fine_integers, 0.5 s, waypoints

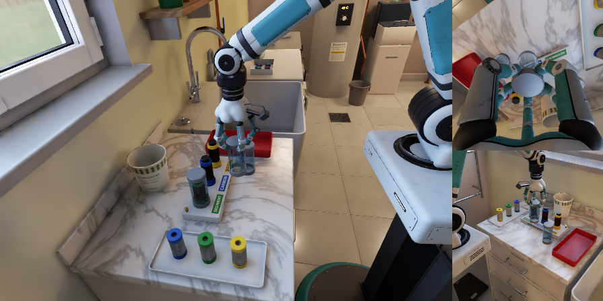R 545 -86 210, 0 0 -100, 100 8 0, 50, tips 0 -33 145, 32 -9 146, 19 27 146, -19 27 145, -31 -10 146. Base. Camera 479 557 650, 12 -80 -59, -99 -9 -8
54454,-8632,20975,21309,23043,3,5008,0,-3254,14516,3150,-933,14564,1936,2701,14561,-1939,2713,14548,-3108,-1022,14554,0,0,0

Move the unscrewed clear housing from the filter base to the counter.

53043,-8466,12651,28213,13889,-3,3574,0,-250,12761,-999,339,11807,-614,-855,11690,599,-810,11657,895,649,11653,-44,-35,0
